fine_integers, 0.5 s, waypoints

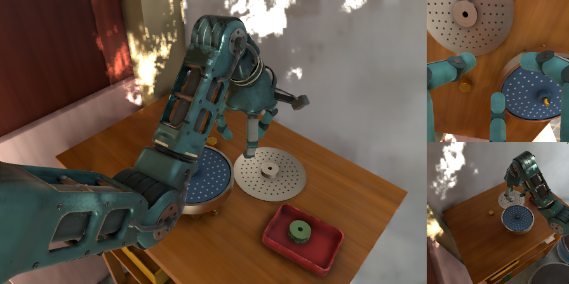R 574 49 134, -1 0 -100, -96 28 1, 57, tips 0 -36 152, 32 18 152, -32 18 153. Camera 152 -213 583, 57 46 -68, 64 -77 0
57419,4864,13411,18825,-25091,-102,5660,0,-3634,15197,3179,1835,15195,-3184,1838,15254

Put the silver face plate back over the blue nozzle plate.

63686,1540,8126,17913,-25856,-22,5711,0,-3645,15195,3201,1840,15189,-3187,1809,15262
